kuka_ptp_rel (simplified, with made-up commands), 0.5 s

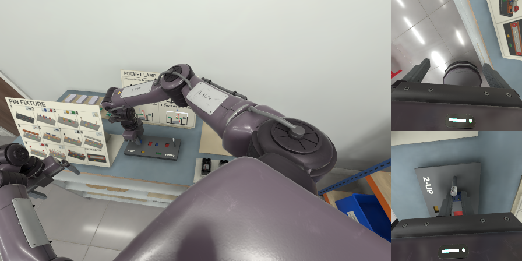R joints 83 18 -113 49 -66 11 91, 610 -201 36, 0 0 -100, 55 -83 0, 17. L joints 39 -8 1 63 -29 -104 33, 622 128 107, 0 0 -100, 0 -100 0, 110. Torso joints 777. Base. Head -49 52. Camera 107 -58 681, 40 -47 -79, -76 -65 0

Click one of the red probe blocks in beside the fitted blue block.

R: PTP_REL {A1 -0.11, A2 -0.07, A3 -0.08, A4 -0.28, A5 0.08, A6 0.12, A7 -0.15}
R: GRIP(31.7)
L: PTP_REL {A1 0.11, A2 0.03, A3 -0.03, A4 -0.20, A5 0.04, A6 0.08, A7 -0.01}
